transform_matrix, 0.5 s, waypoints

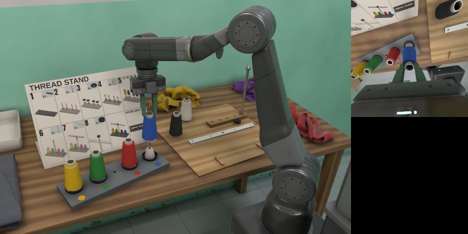R 474 291 208, -17 2 -99, -8 -100 0, 26. Base. Camera -488 649 777, 78 -37 -50, -41 -91 3
matrix: 0.982 -0.085 -0.170 0.474 -0.083 -0.996 0.018 0.291 -0.171 -0.003 -0.985 0.208; gripper: 0.026
base: 0.000 0.000 0.000

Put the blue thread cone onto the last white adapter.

matrix: 0.982 -0.085 -0.170 0.475 -0.083 -0.996 0.020 0.291 -0.171 -0.005 -0.985 0.141; gripper: 0.020
